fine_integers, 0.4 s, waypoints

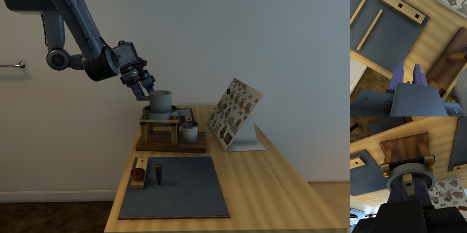R 351 72 236, 36 -17 -92, 44 90 0, 29. L 467 241 177, 42 1 -91, 0 -100 -1, 23. Base. Camera 80 -1079 528, 34 88 -32, 93 -36 -1
35121,7175,23625,6258,26670,-1239,2929,46691,24098,17717,-30609,-15,-6793,2273,0,0,0

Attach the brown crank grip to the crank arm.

34592,5812,26251,7471,26375,-1046,4329,46690,24097,17716,-30610,-15,-6793,2273,-5,-2,-1
